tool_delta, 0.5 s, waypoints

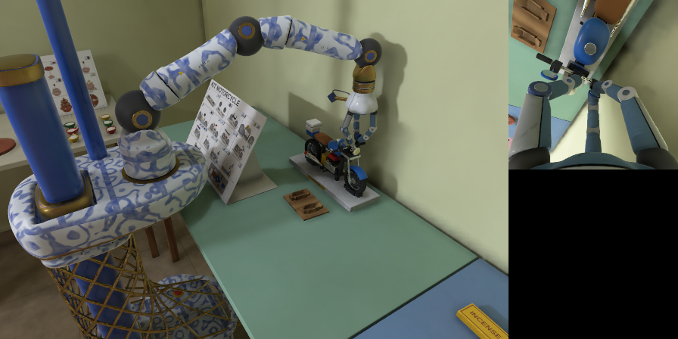R 302 489 923, 3 100 -1, 89 -2 46, 14, tips 0 -28 146, 6 5 145, -9 5 146. Base. Camera 674, -2 54 84, 100 3 0

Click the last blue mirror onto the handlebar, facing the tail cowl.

R504499503501501500486i497500498m504499499 B500500500
